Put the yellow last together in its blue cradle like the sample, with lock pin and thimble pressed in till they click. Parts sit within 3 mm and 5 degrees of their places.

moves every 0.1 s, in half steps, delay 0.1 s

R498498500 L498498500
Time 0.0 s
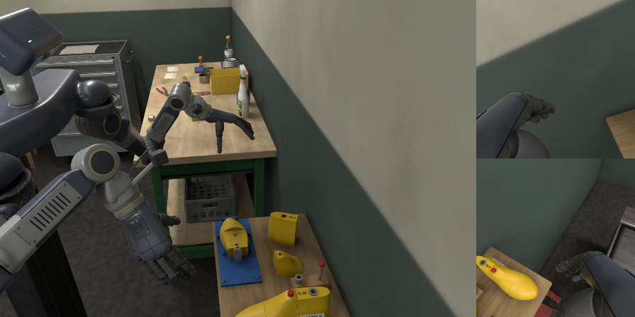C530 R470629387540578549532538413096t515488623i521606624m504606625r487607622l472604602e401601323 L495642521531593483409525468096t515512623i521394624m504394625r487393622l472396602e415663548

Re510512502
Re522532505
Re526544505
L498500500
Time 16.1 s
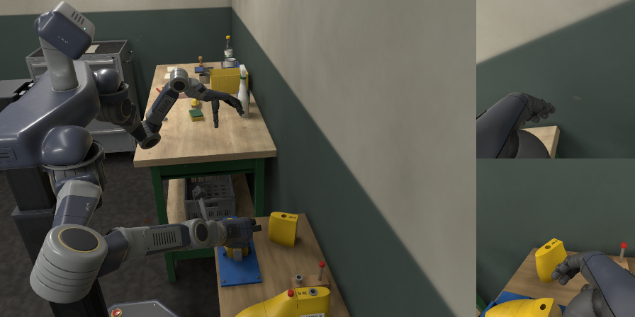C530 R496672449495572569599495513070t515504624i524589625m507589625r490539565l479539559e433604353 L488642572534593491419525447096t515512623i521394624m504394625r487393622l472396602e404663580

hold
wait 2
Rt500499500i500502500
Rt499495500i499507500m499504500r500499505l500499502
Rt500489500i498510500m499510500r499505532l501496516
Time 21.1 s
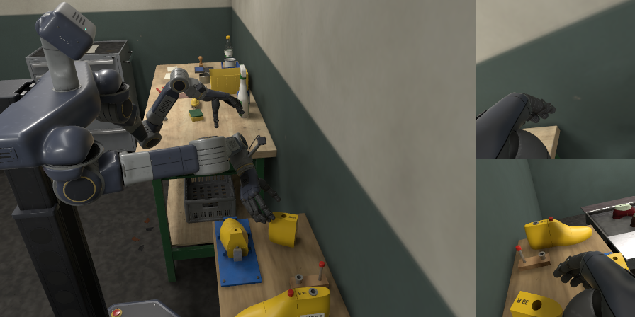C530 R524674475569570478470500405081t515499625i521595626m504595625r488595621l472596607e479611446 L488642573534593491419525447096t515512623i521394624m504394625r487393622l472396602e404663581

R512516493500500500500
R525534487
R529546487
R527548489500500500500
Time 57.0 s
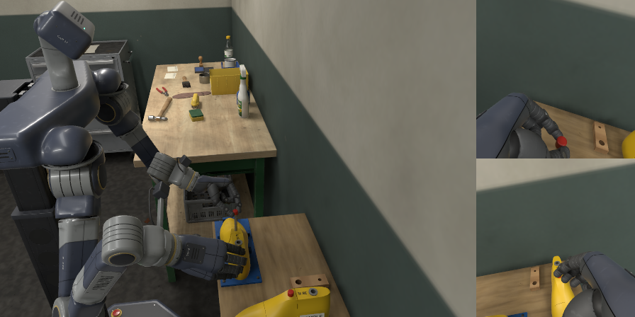C530 R487641396520572567596500471082t515498624i521595626m504595625r488595622l473593608e410671379 L494661455551564442421507438002t517465624i517441625m507455563r490458556l478458551e429677529

L498524502
L496526502
L496522502
L498514502
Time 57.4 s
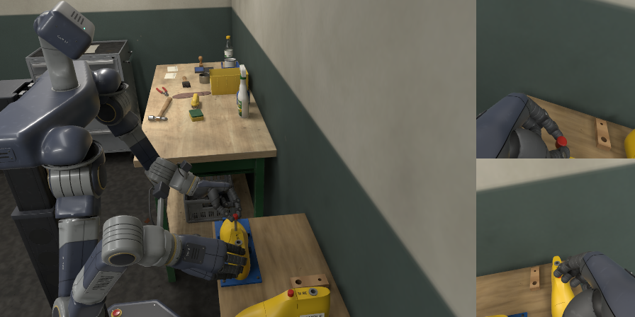C530 R487641396520572567596500471082t515498624i521595626m504595625r488595622l473593608e410671379 L494665455551564442421507438002t517465624i517441625m507455563r490458556l478458551e426678530

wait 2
Lt500487496i501512496
Lt500496499i500504499
Lt500501500i500499500
Lt500502500i500498500
Lt500503500i500497500
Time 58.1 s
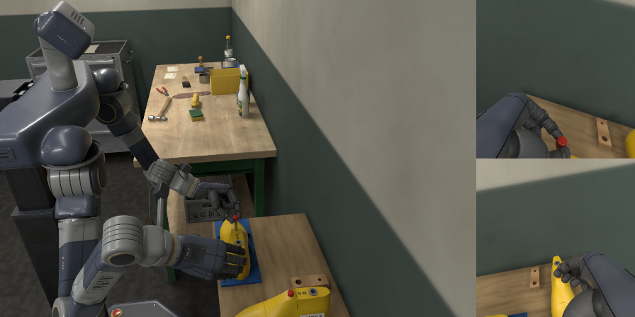C530 R487641396520572567596500471082t515498624i521595626m504595625r488595622l473593608e410671379 L494667455551564442421507438003t518466624i517441626m507455563r490458556l478458551e425679530

Lt500504500i500496500
Lt498504500i499496500m500502504r500500503l500500503
Lm500502507r500501504l500501503
Lm500501508r500500505l501502506
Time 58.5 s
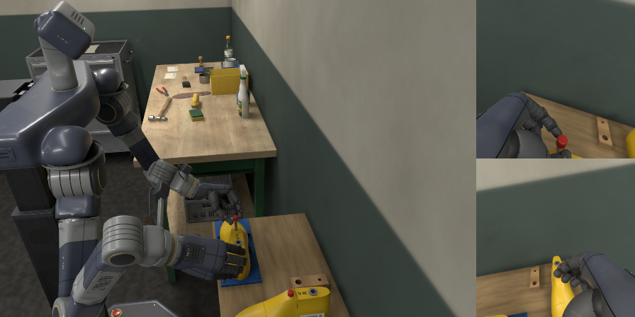C530 R487641396520572567596500471082t515498624i521595626m504595625r488595622l473593608e410671379 L494667455551564442421507438010t517470624i516436626m507455563r490458557l478458551e425679530

Lt499501500m500502504r500501504l500501503
L496496504t499504500i499497500m500501503r500500503
L494488508t499506500i499494500m499500502r500500502l500500502
L487478513r500500502
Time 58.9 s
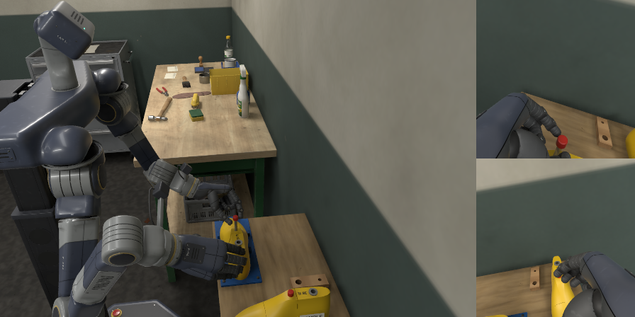C530 R487641396520572567596500471082t515498624i521595626m504595625r488595622l473593608e410671379 L494667455551564442421507438012t516473624i516434626m507458571r490459562l478460556e425679530

L481470521m500499502r500500502e502500506
L475472527l500500501e498502510
L477478525m500499502r500501501l500500501
L481484519r500501501
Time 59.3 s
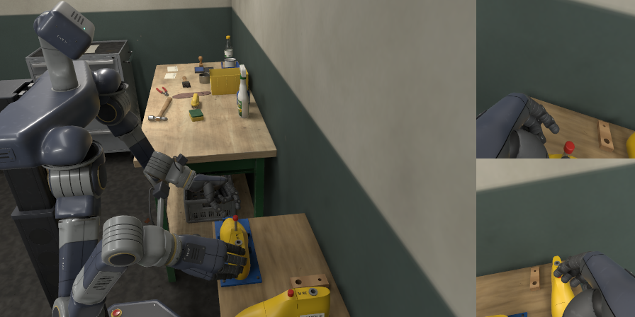C530 R487641396520572567596500471082t515498624i521595626m504595625r488595622l473593608e410671379 L491662458551564442422507438020t515477624i515429626m506457573r490459564l478460558e424679531

hold
L496496504
Ll501501501
hold
hold
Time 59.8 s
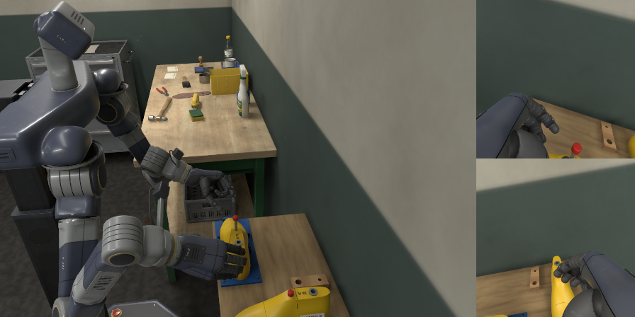C530 R487641396520572567596500471082t515498624i521595626m504595625r488595622l473593608e410671379 L488660462551564442421507438020t515478624i515428626m506456574r490460566l478460559e423680532

Lt515494500i500489500m500501504r500500502
Lt541474492i500468496m498491530r500502515l500501504
Lt551454477i504444483m497449551r496477547l496492529
Lt536440461i510444474m498404531r492426548l487458544
Lt500440455i509465479m500405499r492396512l477425524
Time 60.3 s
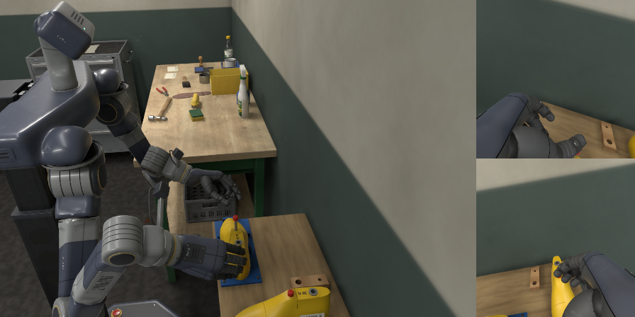C530 R487641396520572567596500471082t515498624i521595626m504595625r488595622l473593608e410671379 L488660462551564442421507438020t555455618i515395622m504446608r490460587l481462569e423680532

Lt487462470i508484487r496420484l484430499
Lt490485489m501482487r501473487l493464489
Lt497500501i498509509m500500499r501498498l499488492
Lt498515511i491539526m499543518r501521513l500504503
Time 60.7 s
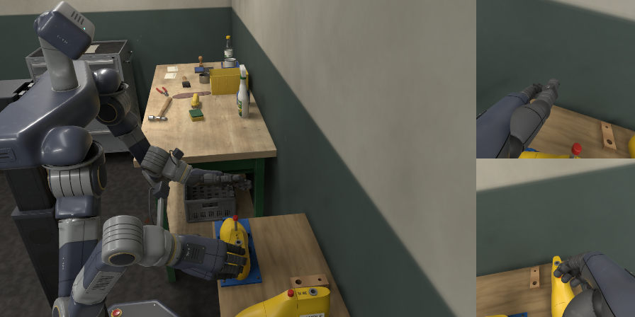C530 R487641396520572567596500471082t515498624i521595626m504595625r488595622l473593608e410671379 L488660462551564442422507438028t559398575i526358599m504352608r482360602l459386593e423680532

Lt488528513i491570528m500589503r504570510l507535512
Lt477540507i496578514m502594466r506593476l516570496
Lt469541495i499553501m503558453r506571451l517567466
Lt476531492r503528454l506539458
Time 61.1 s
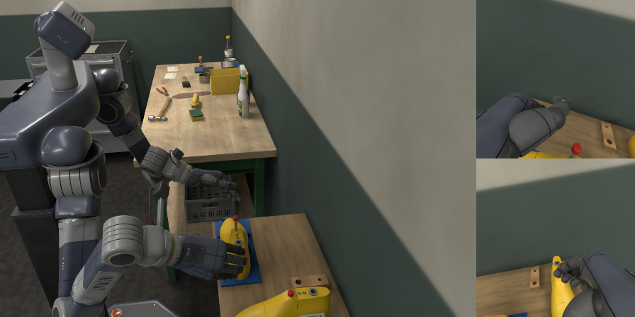C530 R487641396520572567596500471082t515498624i521595626m504595625r488595622l473593608e410671379 L488660462551564442421507438000t546424589i517425629m504439611r487432613l472422603e423680532

Lt487515495i500507498l505510474
Lt494504497i500501500m500500494r500500494l504500493
Lt498501499l501499496
L500496500504506500500t498501499i500501500
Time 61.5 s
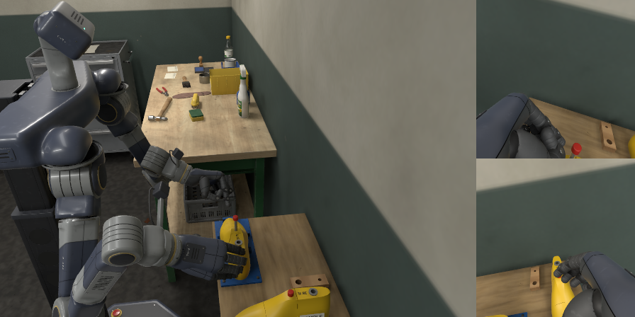C530 R487641396520572567596500471082t515498624i521595626m504595625r488595622l473593608e410671379 L488660462551564442421507438000t524455583i517451625m506457578r490460567l477462563e423680532

L502494498510512500500t498502499r500500499
L504492498518516501500t499501498
L504492496524520499500t499500498
L506492494526524499500
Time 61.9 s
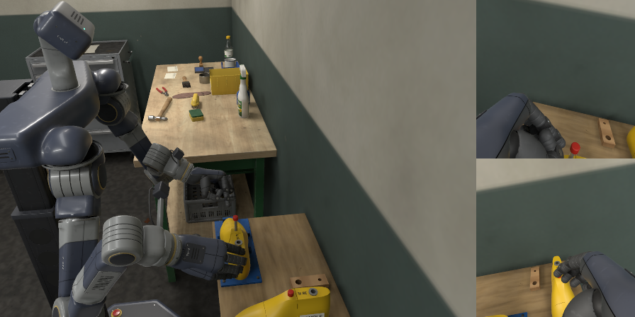C530 R487641396520572567596500471082t515498624i521595626m504595625r488595622l473593608e410671379 L489659461546569444417511445000t522456581i517452624m506456574r490460566l478461560e426678532

L506494494526524497500
L506496494524524495500i500499500
L504496494524524495500
L504496494524524493500
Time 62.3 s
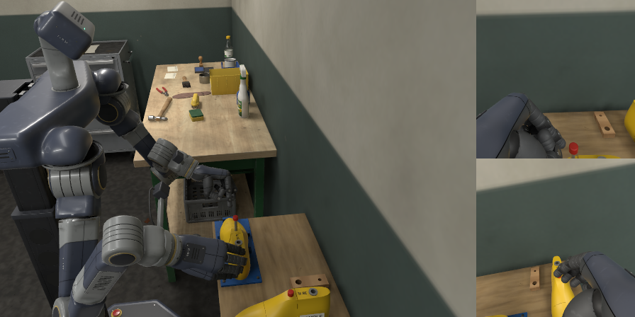C530 R487641396520572567596500471082t515498624i521595626m504595625r488595622l473593608e410671379 L490658460539577450410521462000t521456580i517453624m506456574r490460566l478461560e432675534

L504496494524526491500i500498501e523484517
L504496494525526489500i500498501
L504496494525524489500
L504496494523524487500
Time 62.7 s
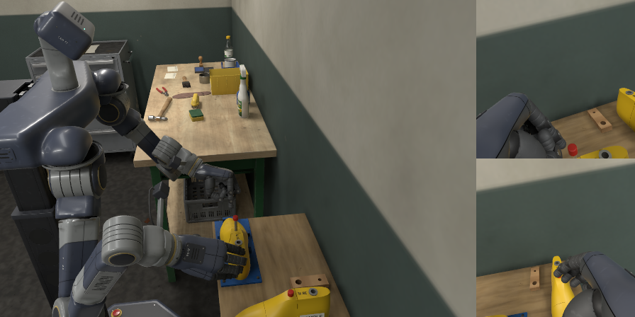C530 R487641396521572567596500471082t515498624i521595626m504595625r488595622l473593608e410671378 L492658458535584458406531485000t521456580i518454624m506456574r490460566l478461560e437672537

L502498494521524485500
L502498494521524485500
L502498494519524483500
L504498496517524483500
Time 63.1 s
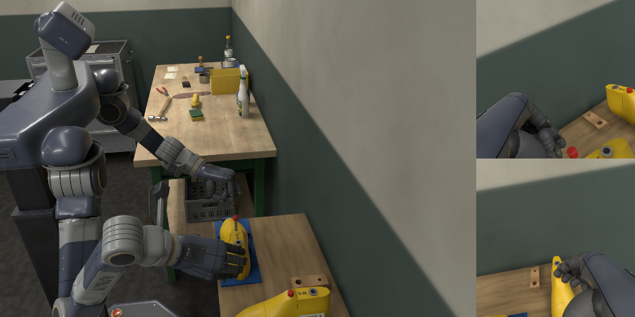C530 R487641396520572567596500471082t515498624i521595626m504595625r488595622l473593608e410671378 L493658457537587467409542508000t521456580i518452625m506456574r490460566l478461560e439670540

L502500496515522485500e503488526
L500500496513516487500
L498498498508512490500
L498498500
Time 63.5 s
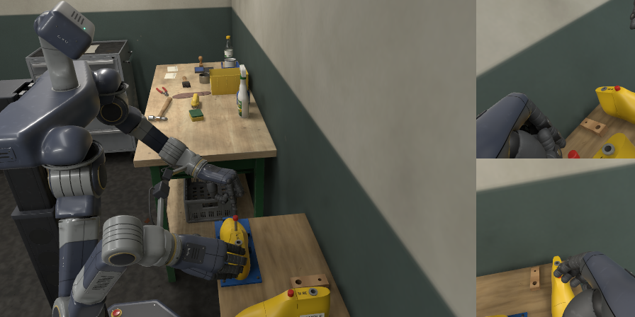C530 R487641396520572567596500471082t515498624i521595626m504595625r488595622l473593608e410671379 L494658455543586472419550530000t521456580i518452625m506456574r490460566l478461560e440668545

L498498502500502498500
hold
hold
L498514502
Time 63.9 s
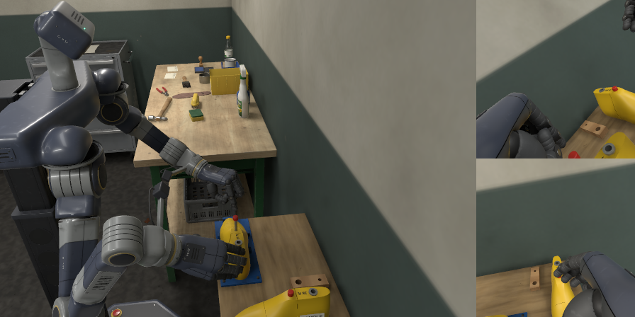C530 R487641396520572567596500471082t515498624i521595626m504595625r488595622l473593608e410671379 L495658455544585472421552534000t521456580i518452625m506456574r490460566l478461560e439668546

L498530502
L498534502
L498532502
L498530502
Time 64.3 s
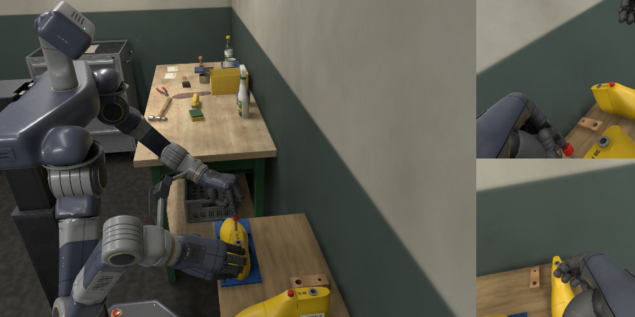C530 R487641396520572567596500471082t515498624i521595626m504595625r488595622l473593608e410671379 L495663455544585472421552534000t521456580i518452625m506456574r490460566l478461560e435670547

L498534500e480512505
L500538502i500502499e480510507
L500544502i500504499e476512505
L500544500e476514503
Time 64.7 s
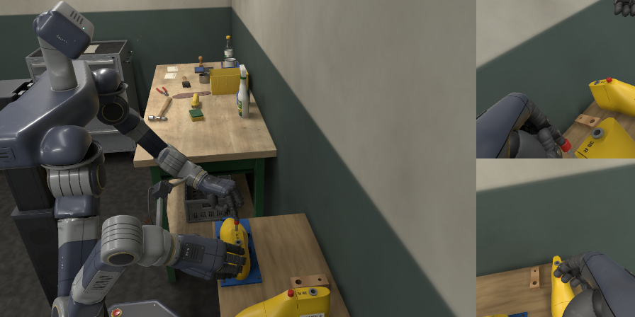C530 R487641396521572567596500471082t515498624i521595626m504595625r488595622l473593608e410671379 L494667455545584471422553533000t521456580i517449626m506456574r490460566l478461560e431673548

L500544500i500504499e476514501
L500544502i500505499e478512501
L500540502i501506498e480510501
L500532502e488506499
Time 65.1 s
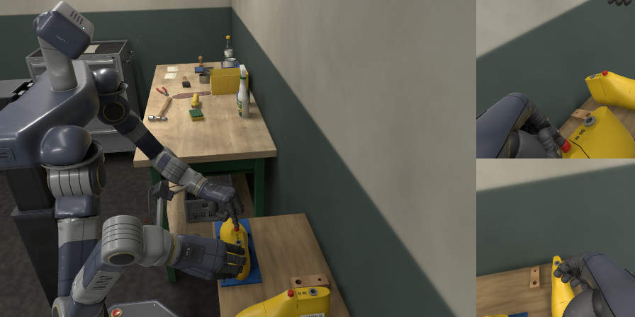C530 R487641396521572567596500471082t515498624i521595626m504595625r488595622l473593608e410671379 L494674455545584471422553533000t521456580i517449626m506456574r490460566l478461560e426675548

Li501509497
hold
Li502511496
L506526500i502512496
